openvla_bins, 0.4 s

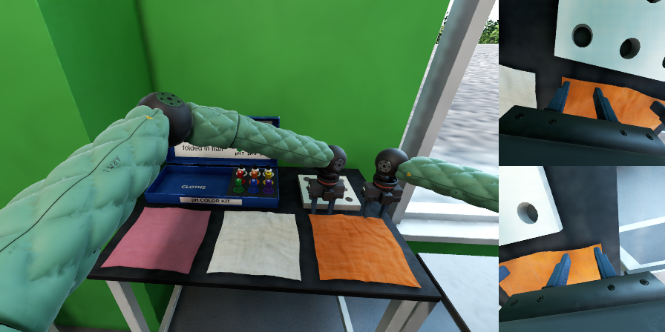R 435 169 816, 1 87 50, 100 3 -6, 45. L 257 159 829, 0 87 49, 100 3 -6, 45. Base. Camera 1388, -1 -87 -50

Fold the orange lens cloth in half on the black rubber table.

128 129 128 128 128 128 103 128 130 129 129 128 128 104 128 128 128
